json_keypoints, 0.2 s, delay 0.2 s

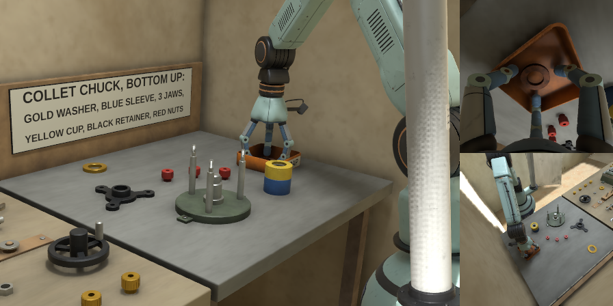R 430 -199 25, 0 0 -100, -49 87 0, 67, tips 0 -42 147, 36 21 147, -36 21 147. Base. Camera -307 941 434, 57 -77 -29, -79 -61 6
{"arm": {"points": [429.3, -199.3, 144.6, 451.3, -236.7, 24.6, 408.4, -161.2, 24.6], "thumb": [0.0, -42.0, 147.0], "index": [35.5, 20.6, 146.7], "middle": [-35.7, 20.5, 146.5]}, "base": [0.0, 0.0, 0.000]}

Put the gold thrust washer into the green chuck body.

{"arm": {"points": [429.3, -199.3, 157.6, 451.7, -237.5, 37.6, 407.9, -160.4, 37.7], "thumb": [0.0, -43.1, 147.1], "index": [37.1, 21.7, 146.8], "middle": [-37.2, 21.4, 146.7]}}
